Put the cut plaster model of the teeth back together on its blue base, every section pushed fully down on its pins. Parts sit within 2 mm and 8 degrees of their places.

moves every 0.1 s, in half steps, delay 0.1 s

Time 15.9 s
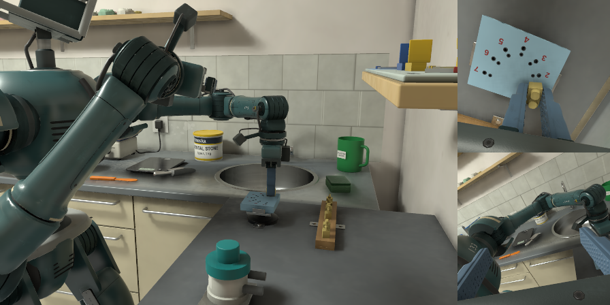C513 R478507425505507600597523493110e426557355 L528582492500600500512500599025e494532558

hold
hold
L500484500
L500466500
L508458500500494498500
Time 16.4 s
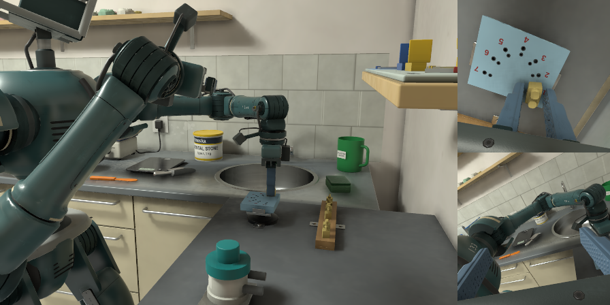C513 R478507425505507600597523493110e426557355 L528580492500600500512500599025e494531558

L516462499500484500500
L530478499500468500500
L542496498502454500500
L548504498502446500500
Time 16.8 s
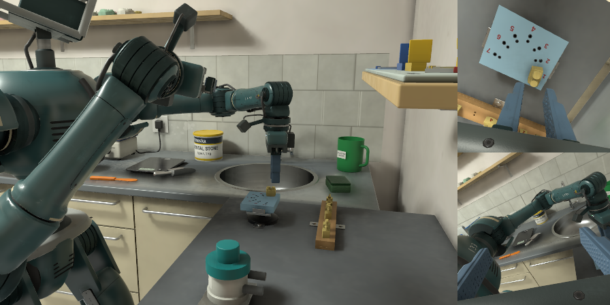C513 R478507425505507600597523493110e426558355 L533574492500600500494500600025e496529555

L550506498500444500500
L550504500500444500500
L550504498500446500500
L550504498500446498500
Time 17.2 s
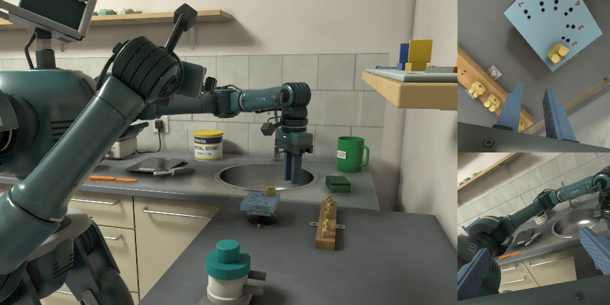C513 R478507425505507600597523493110e426557355 L543574492499600500458499591025e498530550

L550506498500446498500
L548506498500446500500
L548504498500446500500
L548506498500446498500
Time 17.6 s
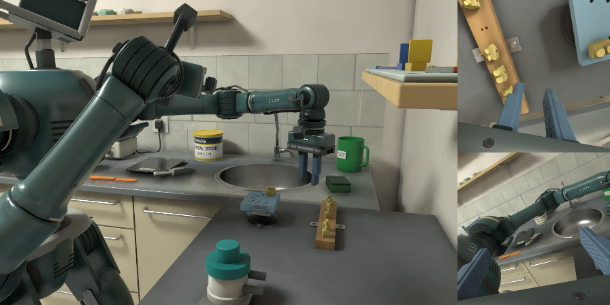C513 R478507425505507600597523493110e426557355 L555576491499600500421499562025e501530541

L544510498500446498500
L536522500500458500500
L530536501500472500500
L520546499500484500500
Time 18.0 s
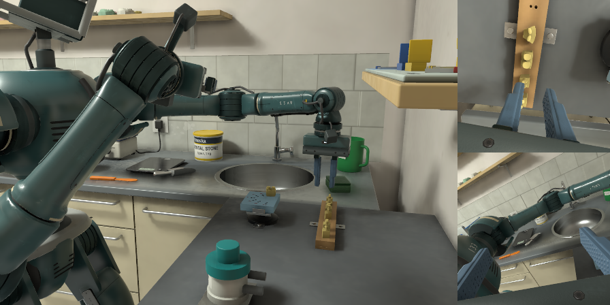C513 R478507425506507600597523493110e426557355 L564579492500600500405500530025e503531534

L508548498
L500544500
L500536500
L500522500
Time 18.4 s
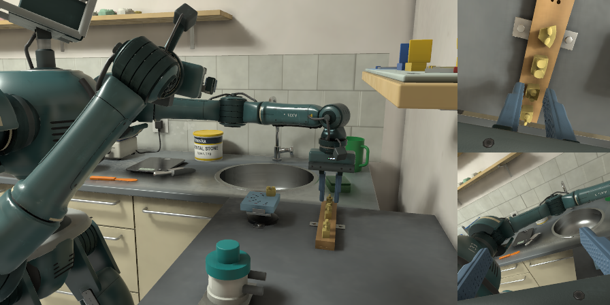C513 R478507425505507600597523493110e426557355 L565588491500600500403500526025e503534533

hold
hold
hold
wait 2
L502500500500500500475
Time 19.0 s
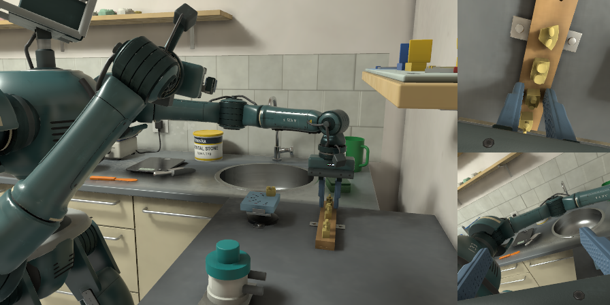C513 R478507425505507600597523493110e426558355 L565591491500600500403500526025e503535533

hold
hold
hold
L500498500
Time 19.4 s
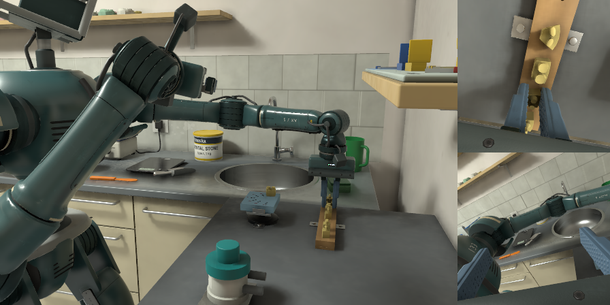C513 R478507425505507600597523493110e426558355 L566591492500600500403500526015e503535532

L500486500
L500470500
L500454500
L496444502
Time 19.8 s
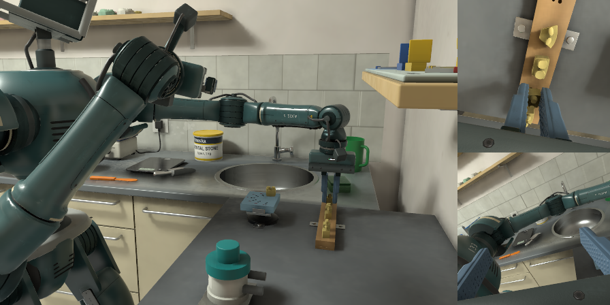C513 R478507425505507600597523493110e426558355 L566585491500600500403500526015e503533532

L482438501500510500500
L464440502500522500500
L448458502500538500500
L438480503500550500500
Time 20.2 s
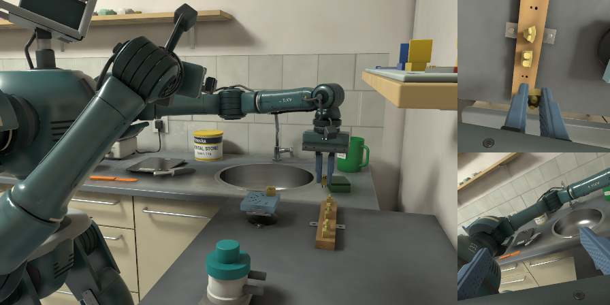C513 R478507425505507600597523493110e426558355 L559573491500600500409500541015e502528539

L428490503500558500500
L422494504500558502500
L422494502500558502500
L422494502500560502500e482494543
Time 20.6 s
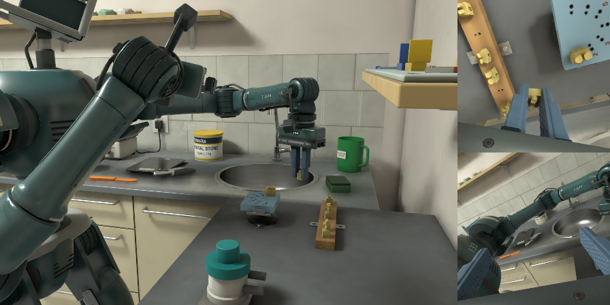C513 R478507425505507600597523493110e426558355 L542571491500600500435500576015e498529551

L424496502500558500500
L424496502500556500500
L436500501500552502500
L452504502500542502500
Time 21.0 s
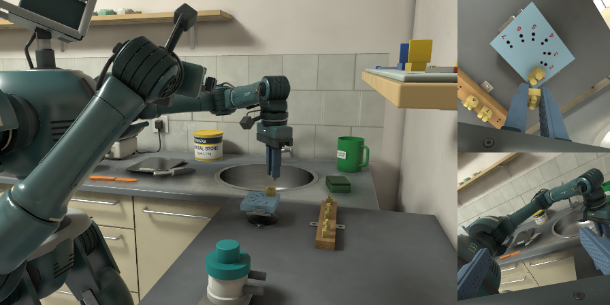C513 R478507425505507600597523493110e426557355 L526570492501600500473500596015e494528558

L468518502500524502500
L484530499
L494536498500502500500
L498534500
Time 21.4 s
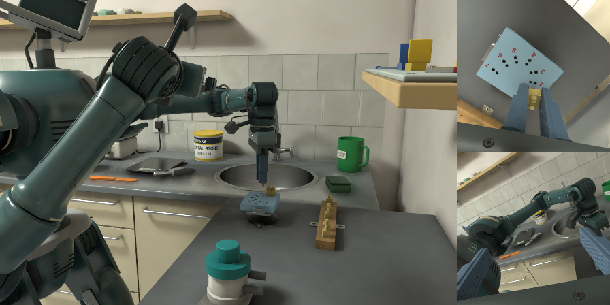C513 R478507425505507600597523493110e426557355 L522576491500600500484500599015e493530560

L500520500
L500506500
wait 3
L502500500
L504502500
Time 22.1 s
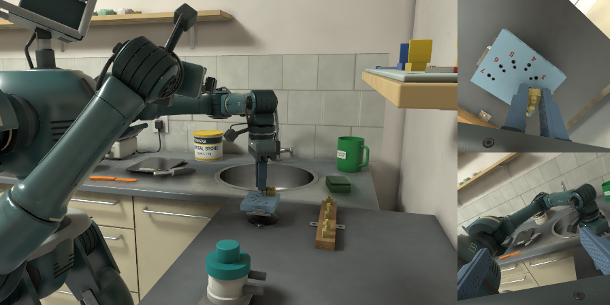C513 R478507425505507600597523493110e426557355 L522579491500600500484500599015e493532560

L502506500
L500508500
L500510500
L500512500
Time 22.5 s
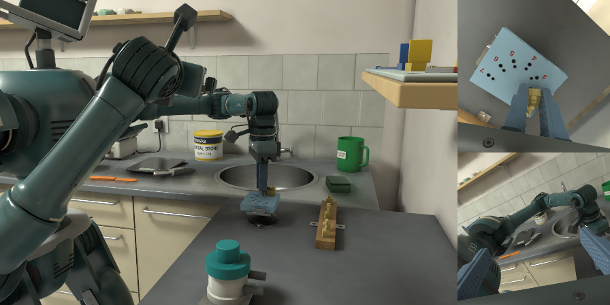C513 R478507425505507600597523493110e426557355 L522580491500600500484500599015e493532560

L500512500
L500510500
L500510500
L500510500
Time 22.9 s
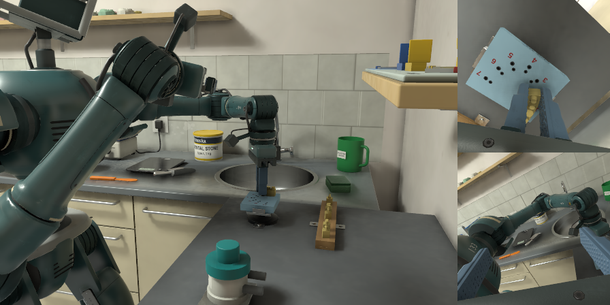C513 R478507425505507600597523493110e426557355 L522582491500600500484500599015e493533560

L500514500
L502500500
L500500500
hold
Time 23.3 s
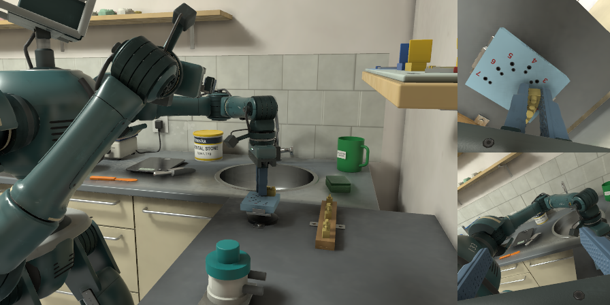C513 R478507425505507600597523493110e426558355 L522582492500600500484500599015e493533560

hold
hold
hold
L500500500500500500510
hold
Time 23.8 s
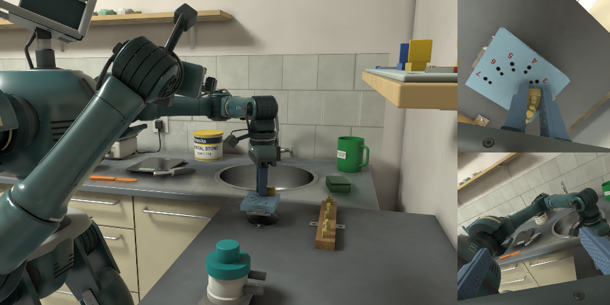C513 R478507425505507600597523493110e426557355 L522582491500600500484500599015e493533560

hold
hold
hold
L500486500
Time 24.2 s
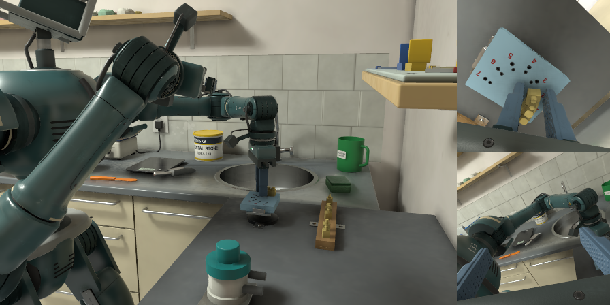C513 R478507425505507600597523493110e426557355 L522582491500600500484500599025e493533560

L500464500
L508458490500490500500
L519464473500478502500
L536480450500464502500
